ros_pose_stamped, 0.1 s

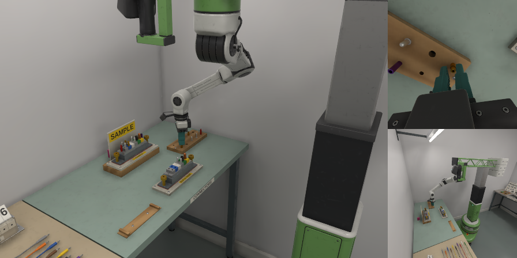R 660 -276 853, 0 0 -100, -66 75 0, 14. Base. Camera -170 939 1614, 48 -77 -43, -85 -53 -1
pose: {position: {x: 0.6595, y: -0.2761, z: 0.8528}, orientation: {x: -0.352, y: 0.936, z: 0.000, w: 0.002}}
gripper: {position: 0.0141}
base: {forward: 0.0000, left: 0.0000, turn_left: 0.000}

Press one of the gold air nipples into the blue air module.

pose: {position: {x: 0.6591, y: -0.2749, z: 0.8435}, orientation: {x: -0.352, y: 0.936, z: 0.000, w: 0.002}}
base: {forward: 0.0001, left: 0.0000, turn_left: 0.000}
